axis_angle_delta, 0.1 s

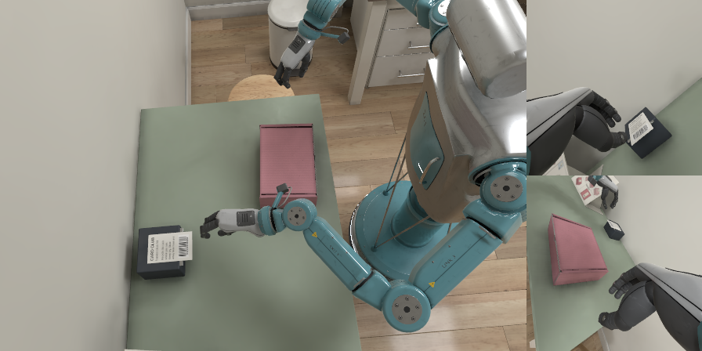R 473 -234 152, 0 0 -100, 82 57 0, 39, tips 15 20 124, 21 74 126, 4 74 126. L 699 218 165, 58 2 -82, -82 -3 -58, 21, tips 15 -29 124, 21 -65 125, 4 -65 125. Base. Camera 561 570 1143, 1 -45 -89, -100 5 -4

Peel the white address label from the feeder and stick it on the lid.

right gripper: 3.9; thumb: 0.0 0.0 0.0; index: 0.0 0.0 -0.1; middle: 0.0 0.0 0.0
left position: 0.9 0.1 -2.3; rotation: 0.04 -1.00 0.00 7.4; gripper: 2.3; thumb: 0.0 0.1 0.0; index: 0.0 -0.1 0.0; middle: 0.0 -0.1 0.0
